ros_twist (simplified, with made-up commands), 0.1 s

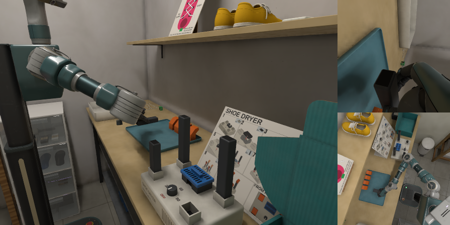R 507 23 104, 76 3 -65, -4 100 0, 32, tips 16 24 124, 24 71 125, 7 71 125, -10 42 57, -22 42 51. Base. Camera 93 -1032 497, 45 84 -30, 88 -48 -1

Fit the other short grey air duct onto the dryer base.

twist: {linear: {x: 0.004, y: -0.053, z: 0.033}, angular: {x: 0.14, y: 0.00, z: -0.18}}
gripper: {position: 0.018}
thumb: {thumb_x: 0.005, thumb_y: 0.056, thumb_z: -0.031}
index: {index_x: -0.004, index_y: -0.031, index_z: -0.011}
middle: {middle_x: -0.003, middle_y: -0.025, middle_z: -0.011}
ring: {ring_x: 0.000, ring_y: 0.000, ring_z: 0.000}
little: {little_x: 0.000, little_y: 0.000, little_z: 0.000}
cmd_vel: {linear: {x: 0.000, y: 0.000}, angular: {z: 0.00}}
